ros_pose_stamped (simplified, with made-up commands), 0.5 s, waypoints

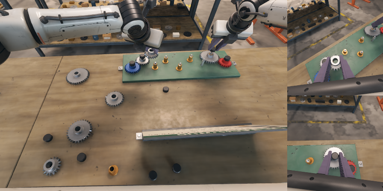R 713 -345 901, 49 -6 -87, -12 -99 0, 25. L 650 -43 939, 58 -27 -77, -42 -91 0, 32. Base. Camera 143 -1 1301, 59 -1 -81, -1 -100 0
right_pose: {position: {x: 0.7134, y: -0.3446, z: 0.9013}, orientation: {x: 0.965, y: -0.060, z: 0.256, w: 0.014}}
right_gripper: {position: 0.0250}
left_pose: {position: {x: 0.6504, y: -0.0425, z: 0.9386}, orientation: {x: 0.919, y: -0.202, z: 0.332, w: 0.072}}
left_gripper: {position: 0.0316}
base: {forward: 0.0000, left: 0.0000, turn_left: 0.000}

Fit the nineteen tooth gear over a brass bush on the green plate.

right_pose: {position: {x: 0.7133, y: -0.3446, z: 0.9013}, orientation: {x: 0.965, y: -0.060, z: 0.257, w: 0.014}}
right_gripper: {position: 0.0000}
left_pose: {position: {x: 0.6885, y: -0.1163, z: 0.9178}, orientation: {x: 0.902, y: -0.262, z: 0.330, w: 0.096}}
left_gripper: {position: 0.0003}
base: {forward: 0.0002, left: -0.0001, turn_left: 0.000}
